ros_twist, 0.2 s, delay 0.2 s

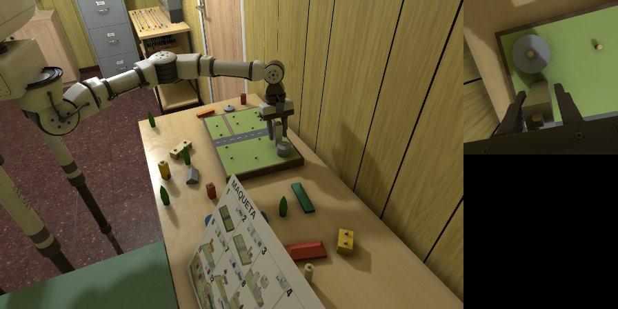R 899 55 75, 2 -18 -98, -99 -12 0, 40. Base. Camera 646 -781 686, 8 78 -62, 98 -16 -8

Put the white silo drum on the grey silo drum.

twist: {linear: {x: 0.000, y: 0.000, z: 0.141}, angular: {x: 0.00, y: 0.00, z: 0.00}}
gripper: {position: 0.040}
cmd_vel: {linear: {x: 0.000, y: 0.000}, angular: {z: 0.00}}
